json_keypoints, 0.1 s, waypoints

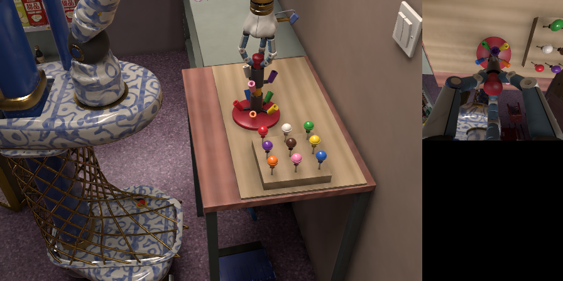R 521 -4 211, -1 1 -100, -36 -93 -1, 23, tips 0 -18 146, 15 11 146, -18 12 146. Base. Camera 391 -1073 916, -1 73 -69, 100 -2 -4
{"arm": {"points": [521.6, -5.1, 331.4, 528.4, 16.1, 211.6, 513.2, -23.9, 211.3], "thumb": [0.0, -18.0, 145.6], "index": [15.2, 10.6, 145.8], "middle": [-18.3, 11.9, 146.1]}, "base": [0.0, 0.0, 0.000]}

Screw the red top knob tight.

{"arm": {"points": [520.2, -2.0, 335.5, 530.1, 8.4, 215.5, 509.1, -11.4, 215.5], "thumb": [1.0, -6.4, 140.2], "index": [-0.5, 2.4, 137.6], "middle": [-3.9, -0.2, 137.9]}, "base": [0.0, 0.5, 0.001]}
